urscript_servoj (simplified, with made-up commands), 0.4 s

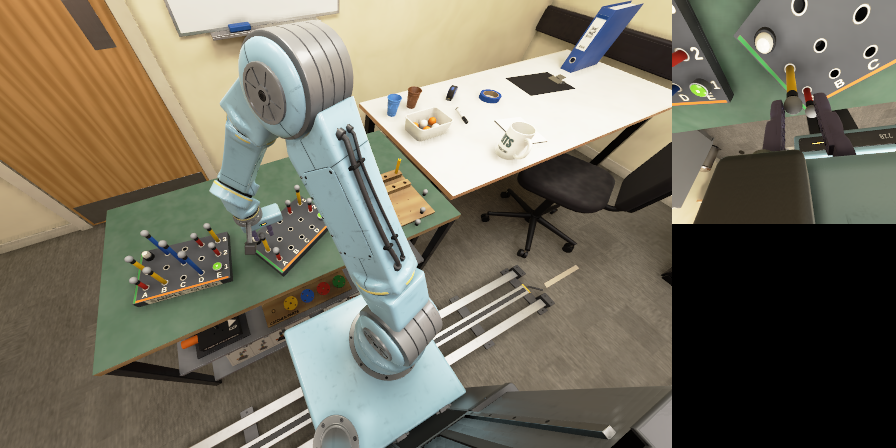R joints -15 29 15 122 -23 35 31, 436 192 118, 1 0 -100, 1 -100 0, 30. Torso joints 481. Camera 6 154 698, 52 -25 -81, -43 -90 0
servoj([-0.2690, 0.5070, 0.2574, 2.1241, -0.4053, 0.6175, 0.5451])
rq_move(149)
set_torso([0.481])

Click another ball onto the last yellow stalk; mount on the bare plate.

servoj([-0.1938, 0.4243, 0.2839, 2.1509, -0.3858, 0.6802, 0.4485])
